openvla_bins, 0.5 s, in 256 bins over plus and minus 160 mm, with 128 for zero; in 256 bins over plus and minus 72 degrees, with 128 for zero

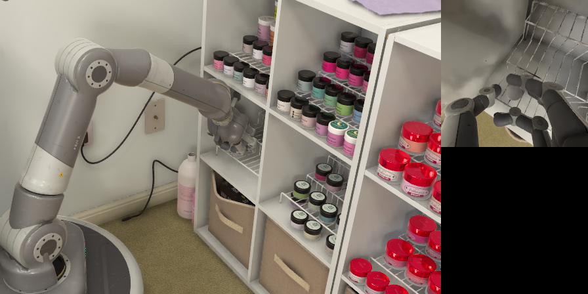R 48 -11 1720, 24 41 88, 89 28 -37, 53, tips 0 -39 176, 30 -6 165, 0 37 178, -30 -23 136. Camera 1247, 6 -86 -51

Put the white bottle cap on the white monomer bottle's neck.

128 128 128 128 128 128 25 128 132 128 128 128 128 128 121 127 128 128 128
